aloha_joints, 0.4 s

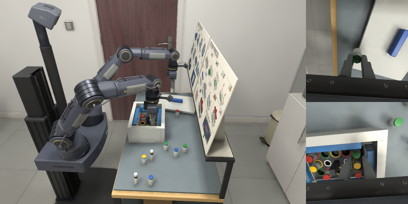R joints -6 36 30 81 -35 80 42, 487 -65 110, 0 0 -100, 1 -100 0, 23. L joints -3 43 -27 50 -1 84 -16, 593 364 102, 0 0 -100, 1 -100 0, 19. Torso joints 432. Base. Camera 559 -954 774, -7 85 -52, 100 7 -2
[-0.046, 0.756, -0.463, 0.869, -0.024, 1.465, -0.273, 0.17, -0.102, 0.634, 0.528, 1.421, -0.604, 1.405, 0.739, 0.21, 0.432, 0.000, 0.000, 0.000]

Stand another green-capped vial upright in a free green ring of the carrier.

[-0.275, 0.636, -0.468, 1.065, -0.077, 1.456, -0.087, 0.00, -0.036, 0.534, 0.532, 1.414, -0.563, 1.473, 0.638, 0.21, 0.432, 0.000, 0.000, 0.001]
